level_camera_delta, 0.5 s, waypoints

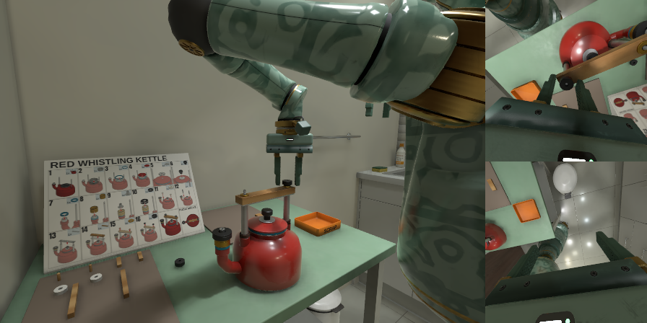R 499 -66 825, -2 100 2, 84 1 54, 110. L 116 125 556, 0 100 -1, -100 0 7, 39. Base. Camera 345, 0 13 99, 100 0 0

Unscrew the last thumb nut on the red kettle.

R500500500 L500500500501501500492
